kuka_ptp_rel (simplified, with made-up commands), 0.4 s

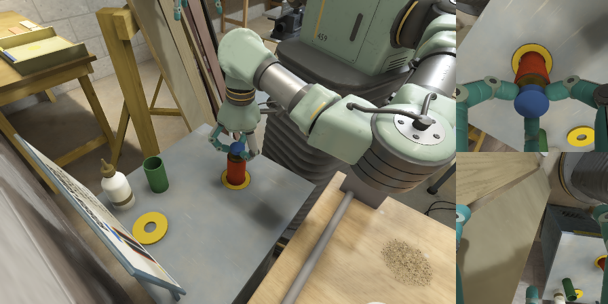R joints -9 134 11 118 -74 83 95, 359 -363 305, 0 0 -100, 0 100 0, 142, tips 0 -82 147, 71 41 147, -71 41 147. L joints 80 27 -80 109 -138 121 135, 451 89 108, 0 0 -100, -10 100 0, 33, tips 0 24 133, 21 -12 134, -21 -13 134. Torso joints 262. Base. Camera 677 446 523, -35 -62 -71, -88 48 1

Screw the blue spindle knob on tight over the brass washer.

R: PTP_REL {A1 0.08, A2 -0.01, A3 -0.02, A4 0.06, A5 -0.01, A6 0.01, A7 0.03}
L: PTP_REL {A1 -0.04, A2 -0.04, A3 0.06, A4 0.25, A5 -0.12, A6 0.21, A7 1.73}
L: GRIP(15.7)
L: SET_thumb({thumb_x 0.0, thumb_y -10.5, thumb_z -9.1})
L: SET_index({index_x -16.5, index_y 9.7, index_z -16.3})
L: SET_middle({middle_x 17.1, middle_y 10.1, middle_z -16.9})
